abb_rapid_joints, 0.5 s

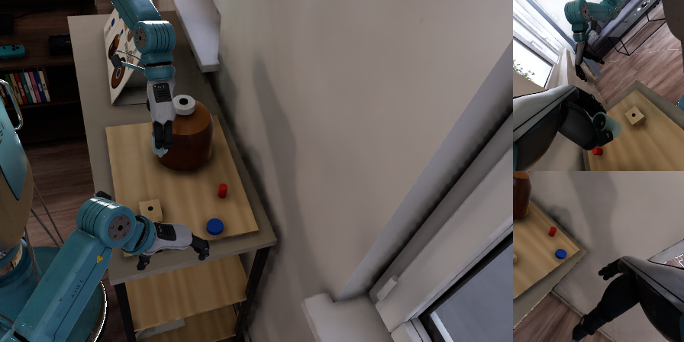R joints 8 54 -8 139 34 -85 42, 402 -296 169, 0 0 -100, 100 0 0, 96, tips 15 -12 123, 21 106 124, 4 106 125. L joints 105 25 -107 100 109 -40 -24, 443 -12 218, 0 0 -100, -1 100 0, 27, tips 16 -23 124, 25 -66 125, 7 -65 125. Torso joints 295. Camera 311 -713 955, 32 57 -76, 93 -34 14
T_ROB_R: MoveAbsJ [7.5,54.4,-7.8,139.4,34.2,-84.5,42.2], vmax, fine, tool0;
T_ROB_R: g_MoveTo 96.0;
T_ROB_R: Set_thumb [15.0,-12.0,123.1];
T_ROB_R: Set_index [21.2,105.6,124.2];
T_ROB_R: Set_middle [4.1,106.3,125.3];
T_ROB_L: MoveAbsJ [104.8,25.2,-106.7,100.1,108.8,-40.2,-24.0], vmax, fine, tool0;
T_ROB_L: g_MoveTo 27.1;
T_ROB_L: Set_thumb [15.7,-23.4,124.2];
T_ROB_L: Set_index [24.9,-65.7,125.2];
T_ROB_L: Set_middle [7.4,-65.2,125.0];
Set_torso [295.2];

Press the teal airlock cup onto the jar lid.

T_ROB_R: MoveAbsJ [7.6,54.4,-7.8,139.4,34.3,-84.6,42.2], vmax, fine, tool0;
T_ROB_L: MoveAbsJ [108.9,36.9,-101.7,95.3,116.0,-50.8,-30.0], vmax, fine, tool0;
T_ROB_L: g_MoveTo 12.3;
T_ROB_L: Set_thumb [19.2,-57.5,110.8];
T_ROB_L: Set_index [21.6,-48.6,119.2];
T_ROB_L: Set_middle [5.5,-48.8,117.6];
